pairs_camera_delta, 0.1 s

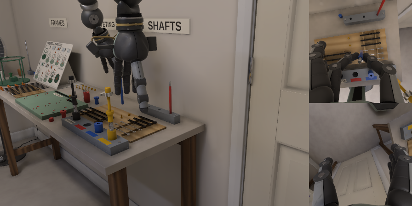R -47 -17 662, 4 95 32, -33 -29 90, 126, tips 0 -75 145, 23 74 147, 0 74 147, -23 74 147. L -138 -117 1119, 34 78 53, 50 32 -80, 4, tips 0 12 144, 23 -81 144, 0 -9 146, -23 -87 141. Base. Camera 465, -4 -95 -32

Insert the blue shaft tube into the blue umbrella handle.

R: position x=+0 y=+0 z=+0 | L: position x=-31 y=+15 z=-40 rotation rx=-0.1 ry=-0.1 rz=+0.3 grip=-4 thumb thumb_x=+0 thumb_y=-13 thumb_z=-6 index index_x=+0 index_y=+2 index_z=+1 middle middle_x=+0 middle_y=+21 middle_z=-11 ring ring_x=+0 ring_y=-3 ring_z=-1 | base forward=+0 left=+0 turn_left=+0.0
